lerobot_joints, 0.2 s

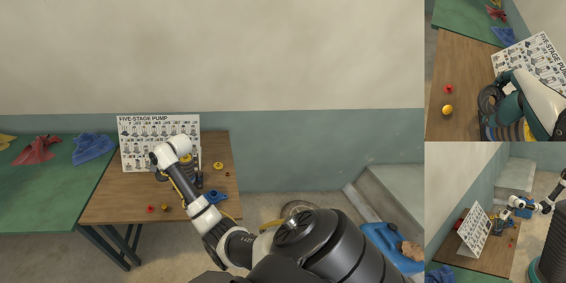R joints 23 4 96 13 -84 -13, 549 -224 165, 0 0 -100, 97 26 0, 65, tips 15 6 125, 24 86 126, 6 86 125, -10 42 57, -21 41 52. Torso joints 444. Base. Head -42 41. Camera 55 -59 756, 57 -50 -65, -67 -75 0
{"j1.pos": 23.4, "j2.pos": 3.8, "j3.pos": 96.4, "j4.pos": 12.9, "j5.pos": -83.8, "j6.pos": -12.8, "grip.pos": 68, "thumb_x.pos": 15.1, "thumb_y.pos": 5.5, "thumb_z.pos": 124.7, "index_x.pos": 23.9, "index_y.pos": 85.8, "index_z.pos": 125.6, "middle_x.pos": 6.4, "middle_y.pos": 86.0, "middle_z.pos": 125.1, "ring_x.pos": -10.1, "ring_y.pos": 41.9, "ring_z.pos": 56.7, "little_x.pos": -21.5, "little_y.pos": 41.0, "little_z.pos": 51.7, "t1.pos": 444.2, "forward.pos": 0.0, "left.pos": 0.0, "turn_left.pos": 0.0, "pan.pos": -41.7, "tilt.pos": 40.6}

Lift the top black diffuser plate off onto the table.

{"j1.pos": 22.7, "j2.pos": 0.6, "j3.pos": 87.6, "j4.pos": 10.0, "j5.pos": -74.3, "j6.pos": -14.9, "grip.pos": 53, "thumb_x.pos": 15.1, "thumb_y.pos": 13.9, "thumb_z.pos": 124.7, "index_x.pos": 23.6, "index_y.pos": 82.0, "index_z.pos": 125.7, "middle_x.pos": 6.4, "middle_y.pos": 81.0, "middle_z.pos": 124.4, "ring_x.pos": -10.5, "ring_y.pos": 42.2, "ring_z.pos": 56.4, "little_x.pos": -21.2, "little_y.pos": 41.2, "little_z.pos": 51.5, "t1.pos": 444.2, "forward.pos": 0.0, "left.pos": -0.2, "turn_left.pos": 0.0, "pan.pos": -41.6, "tilt.pos": 40.6}
